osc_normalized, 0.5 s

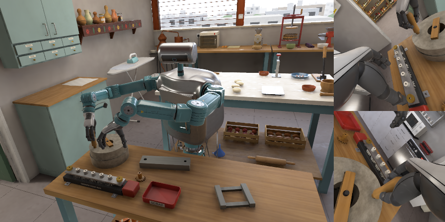R 633 -176 165, 4 3 -100, 64 76 6, 21, tips 15 30 124, 22 65 125, 4 66 125. L 647 81 226, 0 0 -100, -64 77 0, 83, tips 15 2 125, 21 -96 125, 4 -96 125. Base. Camera 1048 892 756, -62 -68 -40, -72 70 -7

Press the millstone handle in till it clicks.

[-0.002, 0.003, -0.091, -0.035, 0.019, 0.000, 0.89, 0.000, 0.000, 0.000, 0.000, 0.000, 0.000, 0.000, 0.000, 0.000, 0.000, 0.000, 0.000, 0.000, 0.000, 0.000, -0.74, 0.000, 0.000, 0.000, 0.000, 0.000, 0.000, 0.000, 0.000, 0.000, 0.000, 0.000, 0.000]
